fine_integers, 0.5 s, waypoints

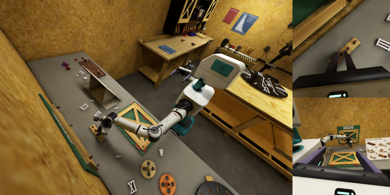R 270 14 387, -4 99 -16, 98 0 -21, 128. L 421 761 42, 26 36 -89, 82 -57 0, 26. Base. Camera 39 860 930, 33 -59 -74, -71 -67 21
26967,1392,38703,-14066,-11757,-9505,12800,42106,76055,4222,-25448,-13271,-6014,2645,0,0,0

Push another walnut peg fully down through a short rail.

26962,1385,38704,-14064,-11763,-9519,12800,42069,76040,3950,-25447,-13263,-6023,45,-22,-2,0
